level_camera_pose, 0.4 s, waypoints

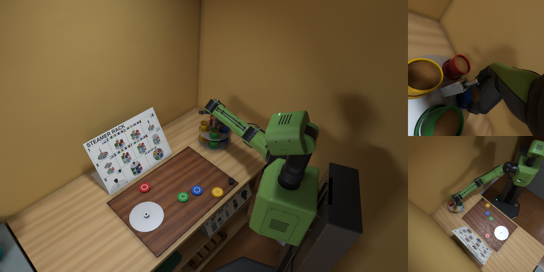R 170 1126 1296, 31 94 -12, 35 0 94, 45, tips 15 15 124, 24 74 125, 6 75 126, -11 43 56. Base. Camera 1259, 3 69 73, 100 -4 0
R543782574531594488535500594045t500500500i500500500m500500500r500500500 B500500500

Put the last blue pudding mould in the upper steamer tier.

R543782574532594488536500593053t501495500i500505500m500505500
